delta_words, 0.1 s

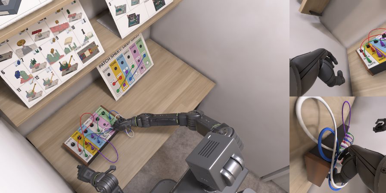R -108 1314 588, -76 34 56, -60 -2 -80, 17, tips 15 19 91, 14 59 92, 5 37 62, -8 34 55, -18 33 48. L -229 1180 256, -30 94 15, 84 34 -41, 12, tips 14 -22 90, 14 -57 92, 5 -37 62, -8 -34 55, -18 -33 50. Base. Camera 2187, 5 86 51, 100 -6 0

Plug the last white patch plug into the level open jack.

R right 9 up 4 near 6 tipaway 0 close 12t500511496i501491496m500500497r500500498l500500499 L away 1t499500500i500500500m500500500r500500500l500500500 B500500500
